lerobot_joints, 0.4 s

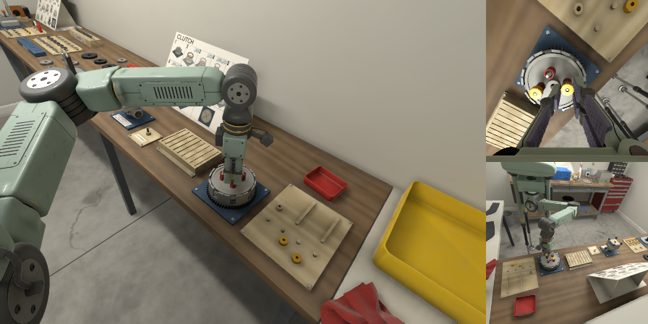R joints -67 99 79 110 78 97 1, 676 92 104, 0 0 -100, -71 -70 -1, 20. Torso joints 619. Base. Camera 378 -246 547, 52 54 -66, 76 -64 8
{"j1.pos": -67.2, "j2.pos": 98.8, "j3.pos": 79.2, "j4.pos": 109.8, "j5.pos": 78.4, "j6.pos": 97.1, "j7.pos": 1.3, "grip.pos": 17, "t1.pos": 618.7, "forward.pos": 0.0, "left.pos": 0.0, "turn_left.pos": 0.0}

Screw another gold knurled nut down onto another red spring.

{"j1.pos": -66.7, "j2.pos": 98.0, "j3.pos": 78.7, "j4.pos": 109.6, "j5.pos": 78.7, "j6.pos": 97.9, "j7.pos": 57.7, "grip.pos": 13, "t1.pos": 617.5, "forward.pos": 0.0, "left.pos": 0.0, "turn_left.pos": 0.0}
